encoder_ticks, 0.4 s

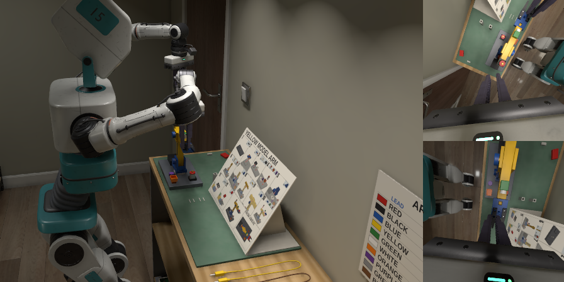R joints 115 25 -96 104 -67 87 -10, 394 -52 1028, 0 4 -100, 100 -2 0, 12. L joints 139 37 -115 93 128 -97 173, 430 200 1144, 0 0 -100, -83 -55 0, 17. Torso joints 341. Base. Camera 29 -1506 1706, 28 87 -40, 96 -29 3
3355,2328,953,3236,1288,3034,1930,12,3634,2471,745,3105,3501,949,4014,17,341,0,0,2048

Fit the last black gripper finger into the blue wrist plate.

3345,2328,946,3245,1276,3022,1936,0,3634,2471,745,3105,3502,948,4014,17,341,0,0,2048
